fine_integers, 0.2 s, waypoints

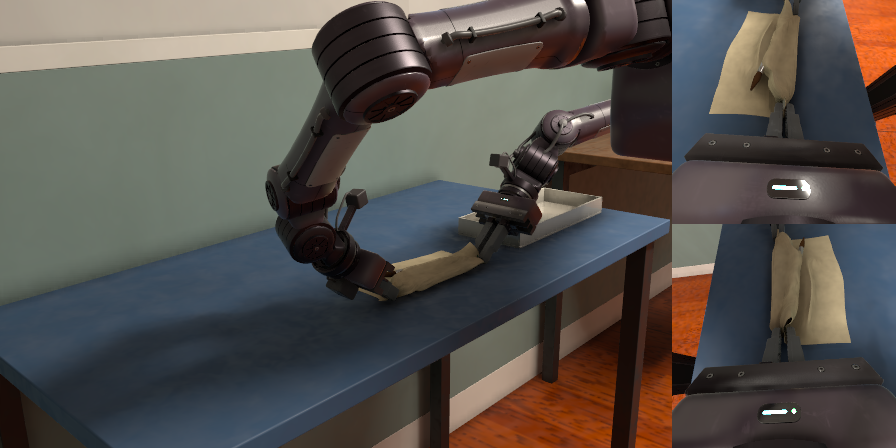R 397 9 17, 0 77 -64, 100 0 0, 9. L 399 244 17, 1 -77 -64, -100 0 -1, 4. Base. Camera -324 1004 434, 71 -65 -28, -68 -73 -3
39740,908,1685,-17004,-16990,-8017,857,39934,24392,1717,16946,-17081,8117,379,0,0,0

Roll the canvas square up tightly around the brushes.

39901,912,1574,-17067,-16981,-7981,409,39803,24520,1447,16921,-17069,7944,583,13,65,3
